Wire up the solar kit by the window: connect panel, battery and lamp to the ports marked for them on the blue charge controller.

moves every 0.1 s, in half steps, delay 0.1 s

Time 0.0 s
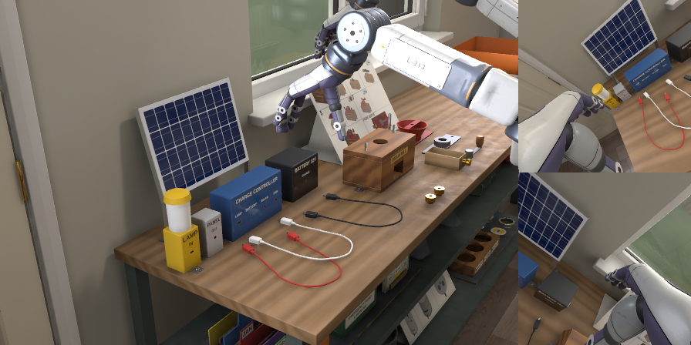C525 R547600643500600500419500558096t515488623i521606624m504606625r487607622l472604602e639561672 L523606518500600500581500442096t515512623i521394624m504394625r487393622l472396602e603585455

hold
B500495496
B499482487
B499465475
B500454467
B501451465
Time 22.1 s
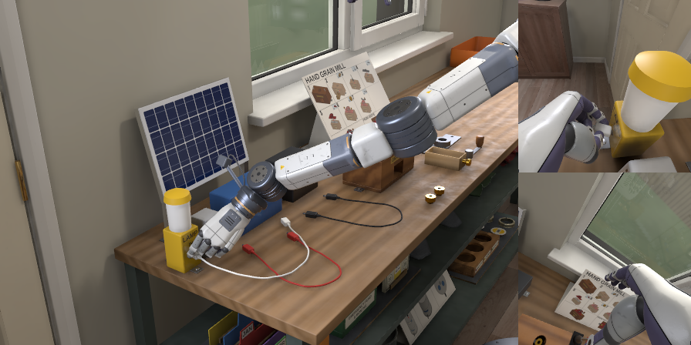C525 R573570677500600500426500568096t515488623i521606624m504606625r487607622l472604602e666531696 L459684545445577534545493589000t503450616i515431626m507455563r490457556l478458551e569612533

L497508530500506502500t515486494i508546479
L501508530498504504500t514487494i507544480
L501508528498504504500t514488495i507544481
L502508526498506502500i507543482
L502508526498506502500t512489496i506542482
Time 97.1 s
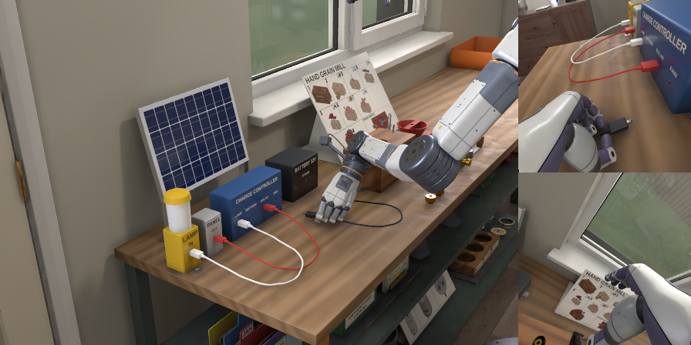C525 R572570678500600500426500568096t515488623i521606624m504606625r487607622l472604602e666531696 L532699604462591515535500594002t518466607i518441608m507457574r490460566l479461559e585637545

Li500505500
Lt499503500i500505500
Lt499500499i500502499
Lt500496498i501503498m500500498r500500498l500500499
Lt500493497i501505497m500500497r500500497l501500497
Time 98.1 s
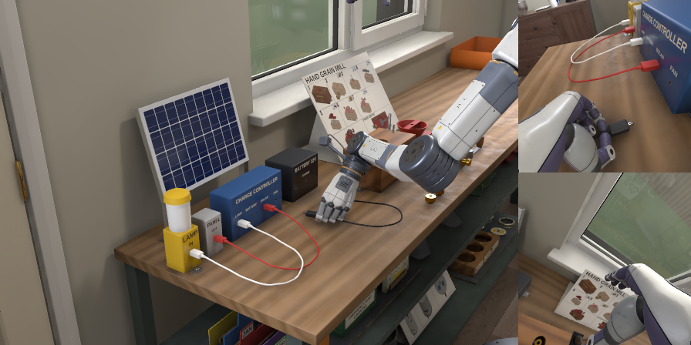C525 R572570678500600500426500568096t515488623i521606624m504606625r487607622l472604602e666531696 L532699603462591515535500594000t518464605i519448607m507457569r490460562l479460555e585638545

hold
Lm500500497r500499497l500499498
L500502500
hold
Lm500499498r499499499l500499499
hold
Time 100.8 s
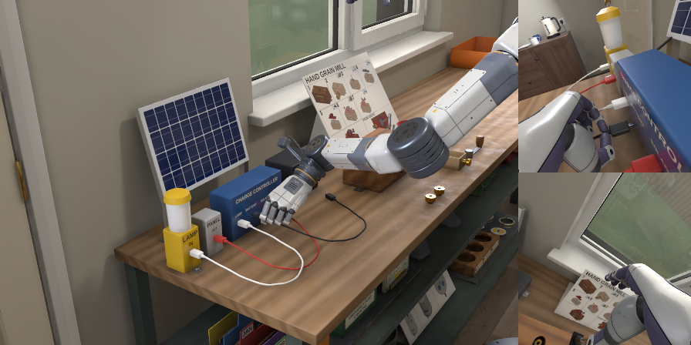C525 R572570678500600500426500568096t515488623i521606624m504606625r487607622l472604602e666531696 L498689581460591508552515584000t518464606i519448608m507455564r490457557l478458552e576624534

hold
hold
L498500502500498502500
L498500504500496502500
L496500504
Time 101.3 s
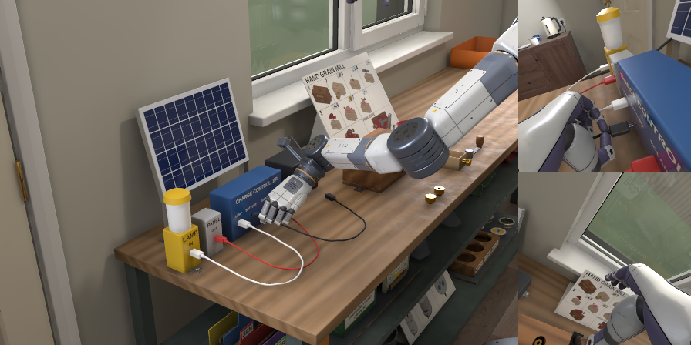C525 R572570678500600500426500568096t515488623i521606624m504606625r487607622l472604602e666531696 L498689581459591508551515585000t518464606i519447608m506455565r490458558l478459553e576624534

L496500504502498500500
L496500504
L496500504
L494500503
L494500505
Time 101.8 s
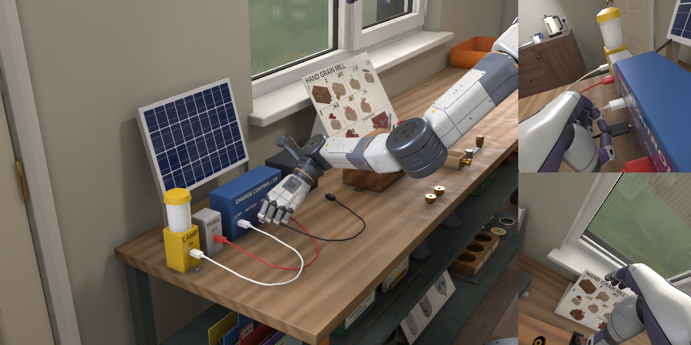C525 R572570678500600500426500568096t515488623i521606624m504606625r487607622l472604602e666531696 L497689582459591508549515586000t517464606i520447608m506455565r490458558l478459553e576625536

Li500504498m500500501
L495498507t501495498i500505498
L495498507i501505497m500500499r499500499l500499499
L495498507t502494498i501506497
L495500507t502493497i501507496m500500498r500499498
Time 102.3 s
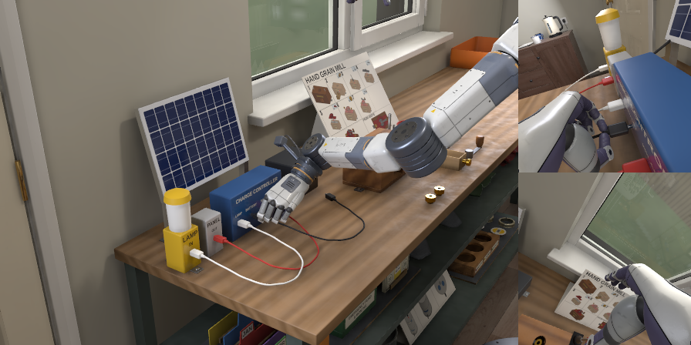C525 R572570678500600500426500568096t515488623i521606624m504606625r487607622l472604602e666531696 L497689583459591508549515586000t516463606i519447608m506455565r490458558l478459552e576625537

hold
Lt502493497l501500499
hold
L495500507
L493500509
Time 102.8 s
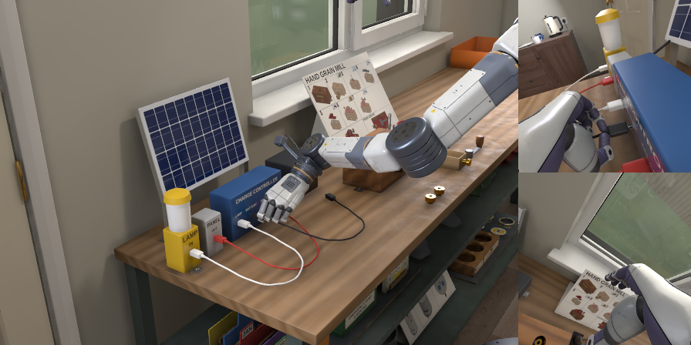C525 R572570678500600500426500568096t515488623i521606624m504606625r487607622l472604602e666531696 L497689583459591508549515586000t516463606i519447608m506455563r490457556l478458551e576625537

L491500511
L489500513
L489500515
L488500517
L486500517
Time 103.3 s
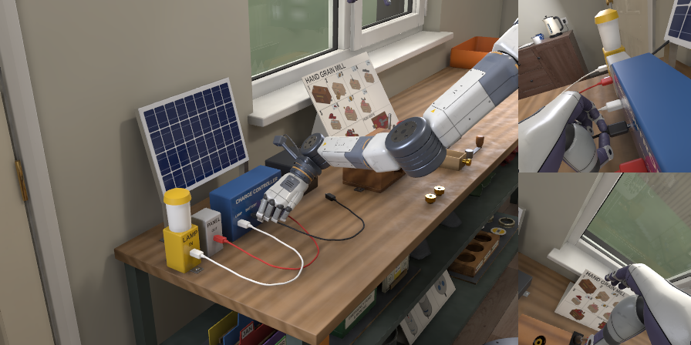C525 R573570677500600500426500568096t515488623i521606624m504606625r487607622l472604602e666531696 L496689583459591507549515586000t516463606i519447608m506455563r490457556l478458551e575625538

L484500520
L484500520
L484500520
L484498522
L484498526
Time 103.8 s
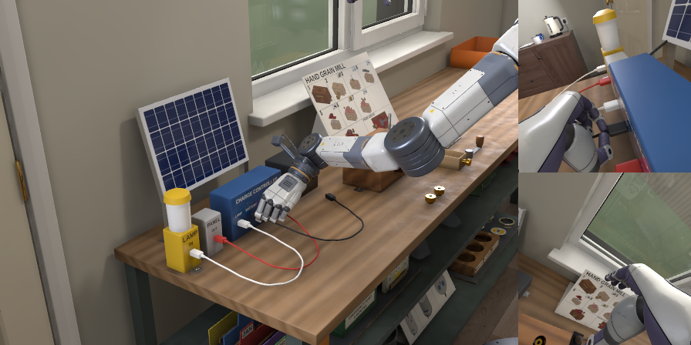C525 R572570677500600500426500568096t515488623i521606624m504606625r487607622l472604602e666531696 L495689584459591507549515586000t516462606i519446608m506455563r490457556l478458551e575625540

L485496528
L482496526
L482496526
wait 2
L488498519
L491498513
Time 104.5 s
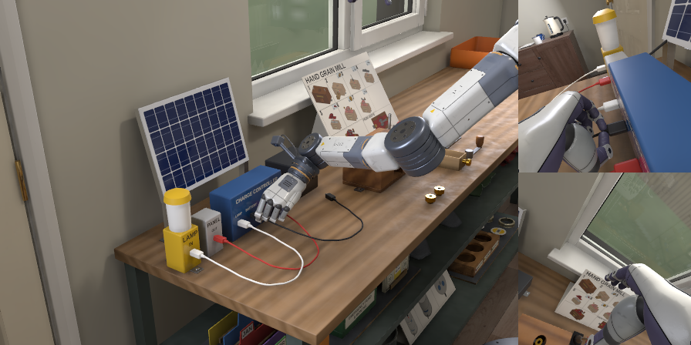C525 R573570677500600500426499568096t515488623i521606624m504606625r487607622l472604602e666531696 L495689584459591507549515586000t516461606i519445608m506455563r490457556l478458551e575626541

L497500506
L500500500l499500500
Lt502497498i501505497m500500502r500501502l500501501
L500500502t501502500i500498499m500503504r500503504l501502505
Lt501505501i499493500m500501506r500502508l501501505
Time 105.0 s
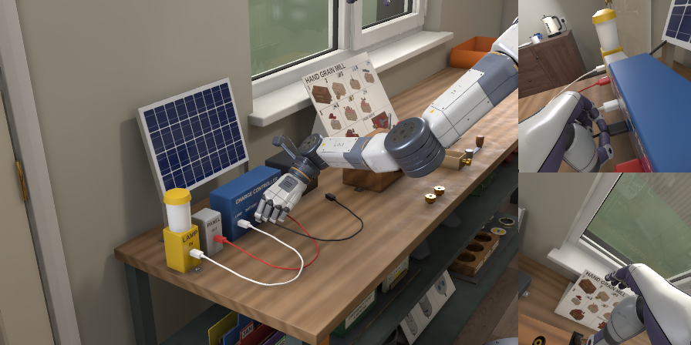C525 R572570678500600500426500568096t515488623i521606624m504606625r487607622l472604602e667531696 L495689584459591508550515586000t517462606i519446608m506456564r490457556l478459551e575625539

Lt501506501i499493500m500500505r500501505l500501504
Lt501506501i499495500m500500504
Lm500500502r500500502l500500502
L500500500m500500502
Lt500499500i500501500m500500502r500500502l501500502
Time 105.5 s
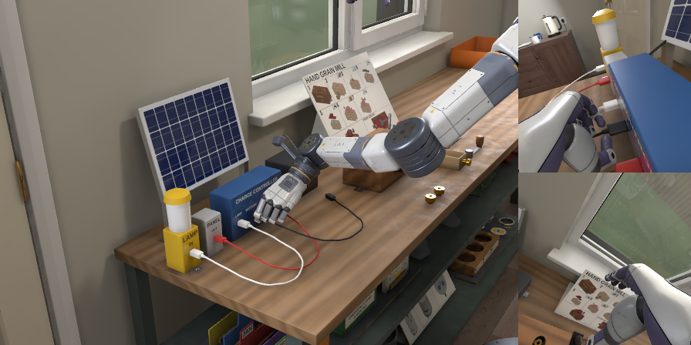C525 R572570678500600500426500568096t515488623i521606624m504606625r487607622l472604602e666531696 L495689584459591508550515586006t518469607i518438608m506457571r490459563l478460557e575625539

Li500501500m500500502r500500502
L502498498m500499502
L506484497l500500501e495488488
L514470499500502500500e494482476
L535468513502508500500
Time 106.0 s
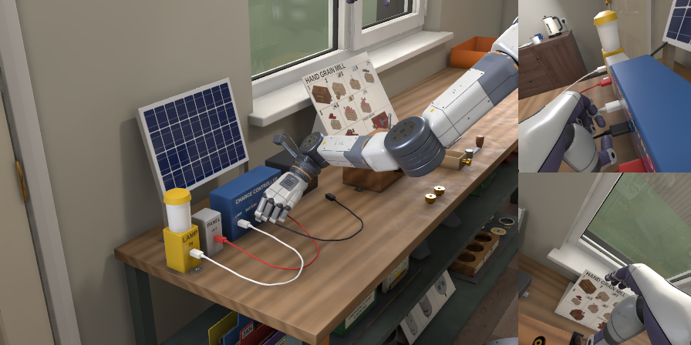C525 R572570678500600500426500568096t515488623i521606624m504606625r487607622l472604602e666531696 L497686584459591508550515585005t518468607i518438608m506457574r490459566l479461559e575623536

L559478529504516498500t500502500i500499500
L577486547506522495500
L584494556506526495500
L586502562506528495500e509504485
L584506562506528495500e507504491
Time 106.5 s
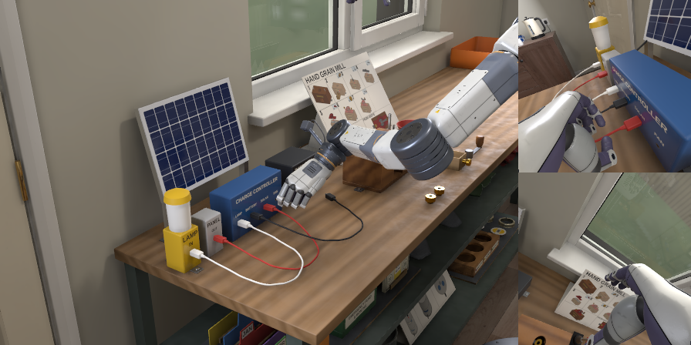C525 R572570678500600500426500568096t515488623i521606624m504606625r487607622l472604602e666531696 L516683596464591520566510575007t518469607i518437608m506456574r490459566l479460560e577623530

L581510565508528495500e510512499
L581516567508528495500e513518505
L579522567508528495500e513522513
L575526567508526497500e514524517
L564524560506524497500e512522519
